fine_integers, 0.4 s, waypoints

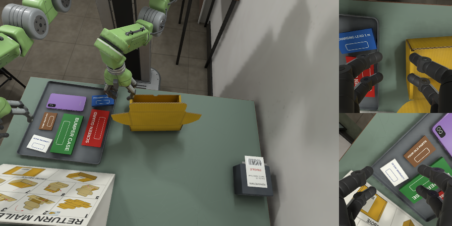R 618 -259 136, -1 1 -100, -73 69 1, 66, tips 18 -41 146, 18 41 146, -18 41 147, -18 -40 146. L 443 77 113, 6 1 -100, -3 100 1, 39, tips 18 28 147, 18 -28 147, -18 -28 147, -18 28 146. Base. Camera 825 228 808, -41 6 -91, -7 99 10
61769,-25931,13588,12431,-28822,-111,6619,1808,-4075,14636,1842,4144,14646,-1842,4146,14668,-1842,-4035,14616,44286,7748,11345,-392,30765,91,3942,1822,2780,14679,1842,-2762,14684,-1842,-2790,14654,-1842,2796,14637,0,0,0

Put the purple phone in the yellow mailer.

61547,-25595,13835,12434,-28822,-48,6606,1810,-4016,14635,1842,4149,14661,-1842,4177,14677,-1842,-4008,14617,44067,8075,11414,-397,30752,36,3999,1822,2772,14702,1842,-2823,14715,-1842,-2780,14659,-1842,2803,14631,-35,-9,-2
